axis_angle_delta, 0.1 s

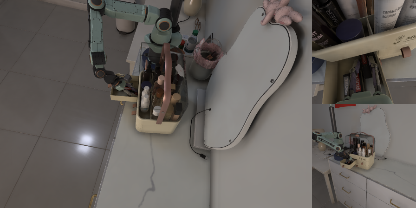R 150 -246 960, 43 57 -70, 80 -60 0, 24. Camera 532 -510 1707, -32 37 -87, 58 81 13

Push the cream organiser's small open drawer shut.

position: -0.2 -0.2 0.5; rotation: 0.72 -0.67 -0.16 0.1
